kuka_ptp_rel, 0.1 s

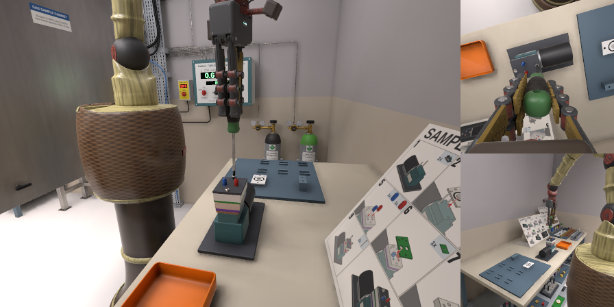R joints 48 11 33 86 0 50 157, 417 -422 298, -1 1 -100, 41 91 0, 30. Torso joints 412. Camera 426 -908 336, -4 96 -28, 100 3 -3

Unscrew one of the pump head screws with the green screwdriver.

PTP_REL {A1 0.00, A2 0.05, A3 -0.02, A4 -0.04, A5 0.00, A6 0.02, A7 0.00}
GRIP(0.1)
